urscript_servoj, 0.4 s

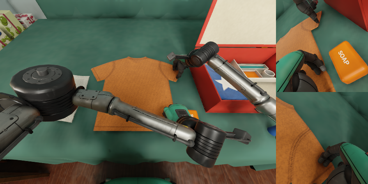R joints 72 41 -46 93 33 -70 40, 702 -208 16, 0 0 -100, 100 -2 0, 45, tips 15 17 124, 23 77 125, 6 77 125, -10 40 66, -21 39 60. L joints 102 -1 -101 108 36 -99 109, 432 -145 15, 0 0 -100, -100 2 0, 45, tips 15 -17 124, 24 -77 125, 6 -77 125, -10 -40 66, -21 -39 59. Torso joints 21. Base. Head 0 27. Camera 294 0 436, 56 0 -83, 0 -100 0
servoj([1.2543, 0.7113, -0.8112, 1.6318, 0.5822, -1.2179, 0.6977]) # right
rq_move(135) # right
set_thumb([0.015, 0.017, 0.124]) # right
set_index([0.023, 0.077, 0.125]) # right
set_middle([0.006, 0.077, 0.125]) # right
set_ring([-0.010, 0.040, 0.066]) # right
set_little([-0.021, 0.039, 0.060]) # right
servoj([1.7849, -0.0244, -1.7547, 1.8830, 0.6361, -1.7251, 1.9025]) # left
rq_move(135) # left
set_thumb([0.015, -0.017, 0.124]) # left
set_index([0.024, -0.077, 0.125]) # left
set_middle([0.006, -0.077, 0.125]) # left
set_ring([-0.010, -0.040, 0.066]) # left
set_little([-0.021, -0.039, 0.059]) # left
set_torso([0.021])
set_base([0.000, 0.000, 0.0000])
set_head([-0.0009, 0.4788])

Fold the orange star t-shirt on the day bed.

servoj([1.2525, 0.7093, -0.8128, 1.6264, 0.5803, -1.2126, 0.6969]) # right
rq_move(155) # right
set_thumb([0.016, 0.023, 0.124]) # right
set_index([0.023, 0.074, 0.125]) # right
set_middle([0.006, 0.074, 0.125]) # right
set_ring([-0.010, 0.040, 0.065]) # right
servoj([1.7830, -0.0249, -1.7574, 1.8800, 0.6345, -1.7229, 1.9012]) # left
rq_move(153) # left
set_thumb([0.015, -0.022, 0.123]) # left
set_index([0.024, -0.072, 0.125]) # left
set_middle([0.007, -0.075, 0.125]) # left
set_base([0.000, 0.000, -0.0001])
